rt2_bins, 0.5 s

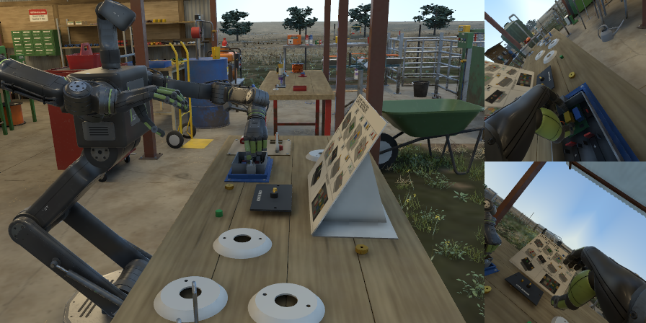R 330 -401 245, 67 19 -71, 69 18 70, 70, tips 15 5 125, 21 89 126, 4 89 125, -12 90 122, -27 91 108. L 489 -70 39, -2 -9 -100, -2 100 -9, 14, tips 16 -26 124, 15 -67 126, 6 -43 70, -10 -41 63, -21 -40 57. Base. Camera 636 -1460 460, -12 95 -29, 99 12 -3

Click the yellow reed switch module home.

0 128 128 128 128 128 128 71 128 128 128 128 128 128 128 128 128 128 128 128 128 128 128 129 128 133 128 128 128 216 128 128 128 128 128 128 128 128 131 128 128 130 128 129 130 128 128 128
